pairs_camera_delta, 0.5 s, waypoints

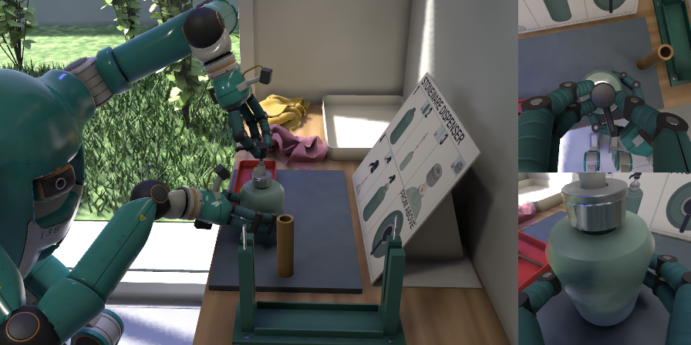R 3 76 1140, 81 12 57, 49 39 -78, 78, tips 0 -50 145, 12 45 146, -12 45 147. L -2 -50 1081, 41 87 27, -31 41 -86, 18, tips 0 18 145, 12 -19 147, -12 -15 146. Base. Camera 651, -2 -89 -45

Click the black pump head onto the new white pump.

R: position x=+1 y=+3 z=+2 rotation rx=-0.2 ry=-0.1 rz=+0.2 grip=-15 thumb thumb_x=+0 thumb_y=+31 thumb_z=-4 index index_x=+0 index_y=-24 index_z=-3 middle middle_x=+0 middle_y=-24 middle_z=-3 | L: position x=+1 y=+10 z=+7 rotation rx=+0.0 ry=-0.4 rz=-0.2 grip=-15 thumb thumb_x=+0 thumb_y=-13 thumb_z=-5 index index_x=+0 index_y=+10 index_z=-4 middle middle_x=+0 middle_y=+8 middle_z=-3 | base forward=+0 left=+0 turn_left=+0.0
